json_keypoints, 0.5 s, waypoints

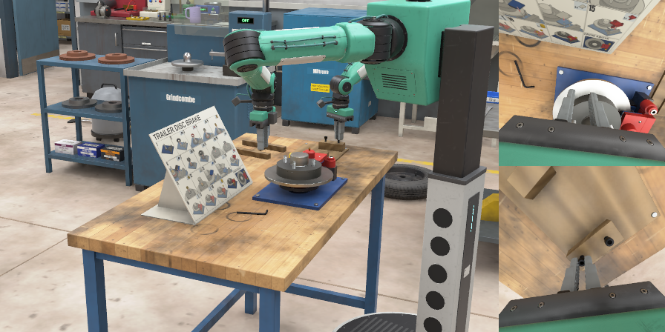R 488 -282 62, 0 0 -100, 96 -28 0, 10. L 430 301 166, 0 0 -100, 24 -97 0, 24. Base. Camera -921 2082 806, 59 -75 -30, -78 -62 0
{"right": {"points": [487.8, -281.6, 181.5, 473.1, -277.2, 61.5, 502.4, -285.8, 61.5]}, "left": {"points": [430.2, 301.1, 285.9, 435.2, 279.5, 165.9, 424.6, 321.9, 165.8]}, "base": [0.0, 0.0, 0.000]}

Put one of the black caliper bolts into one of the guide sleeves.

{"right": {"points": [485.2, -264.3, 236.9, 475.5, -262.7, 116.9, 495.3, -265.5, 116.9]}, "left": {"points": [429.8, 301.3, 286.1, 434.8, 279.7, 166.2, 424.2, 322.0, 166.0]}, "base": [-0.3, 0.0, 0.000]}
